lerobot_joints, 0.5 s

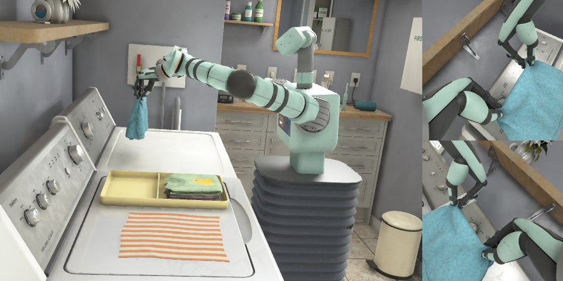R joints 93 43 -54 78 80 -76 59, 658 -63 241, 29 10 -95, 89 32 31, 0, tips 13 31 105, 19 43 106, 3 45 105. L joints 107 47 -79 77 87 -59 61, 658 50 241, 29 -11 -95, -89 33 -31, 0, tips 12 -30 105, 18 -41 105, 3 -42 105. Torso joints 269. Base. Camera 573 1702 529, -11 -96 -26, -99 9 8
{"right_j1.pos": 92.6, "right_j2.pos": 42.7, "right_j3.pos": -53.6, "right_j4.pos": 78.1, "right_j5.pos": 80.0, "right_j6.pos": -76.2, "right_j7.pos": 58.5, "right_grip.pos": 1, "right_thumb_x.pos": 13.3, "right_thumb_y.pos": 30.8, "right_thumb_z.pos": 105.2, "right_index_x.pos": 19.3, "right_index_y.pos": 42.8, "right_index_z.pos": 105.7, "right_middle_x.pos": 3.0, "right_middle_y.pos": 45.0, "right_middle_z.pos": 105.0, "left_j1.pos": 107.2, "left_j2.pos": 46.8, "left_j3.pos": -79.1, "left_j4.pos": 77.4, "left_j5.pos": 87.4, "left_j6.pos": -59.2, "left_j7.pos": 61.1, "left_grip.pos": 0, "left_thumb_x.pos": 11.9, "left_thumb_y.pos": -30.3, "left_thumb_z.pos": 104.9, "left_index_x.pos": 17.7, "left_index_y.pos": -41.2, "left_index_z.pos": 105.2, "left_middle_x.pos": 3.3, "left_middle_y.pos": -42.2, "left_middle_z.pos": 104.5, "t1.pos": 269.0, "forward.pos": 0.0, "left.pos": 0.0, "turn_left.pos": 0.0}

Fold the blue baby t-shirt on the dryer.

{"right_j1.pos": 88.7, "right_j2.pos": 37.4, "right_j3.pos": -54.2, "right_j4.pos": 69.0, "right_j5.pos": 72.1, "right_j6.pos": -65.6, "right_j7.pos": 51.3, "right_grip.pos": 0, "right_thumb_x.pos": 15.5, "right_thumb_y.pos": 55.0, "right_thumb_z.pos": 95.1, "right_index_x.pos": 16.0, "right_index_y.pos": 27.7, "right_index_z.pos": 98.6, "right_middle_x.pos": 3.7, "right_middle_y.pos": 38.6, "right_middle_z.pos": 101.8, "left_j1.pos": 101.4, "left_j2.pos": 41.4, "left_j3.pos": -79.1, "left_j4.pos": 68.2, "left_j5.pos": 81.3, "left_j6.pos": -51.0, "left_j7.pos": 55.2, "left_grip.pos": 0, "left_thumb_x.pos": 15.3, "left_thumb_y.pos": -53.1, "left_thumb_z.pos": 95.6, "left_index_x.pos": 16.1, "left_index_y.pos": -26.9, "left_index_z.pos": 98.5, "left_middle_x.pos": 3.7, "left_middle_y.pos": -37.3, "left_middle_z.pos": 102.0, "t1.pos": 268.9, "forward.pos": 0.0, "left.pos": 0.2, "turn_left.pos": 0.0}
